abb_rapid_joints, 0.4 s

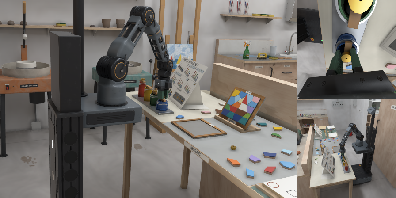R joints -25 32 115 1 33 -84, 434 172 942, 0 1 -100, 95 31 0, 23. Torso joints 583. Base. Camera -442 -1441 1426, 42 87 -27, 90 -42 5
MoveAbsJ [-24.6,32.2,114.6,0.8,33.2,-84.3], vmax, fine, tool0;
g_MoveTo 23.1;
Set_torso [582.8];
Set_base [0.0,0.0,0.0];

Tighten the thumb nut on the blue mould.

MoveAbsJ [-24.6,32.3,114.1,0.4,34.3,-34.0], vmax, fine, tool0;
g_MoveTo 0.0;
Set_base [-0.1,0.0,0.0];
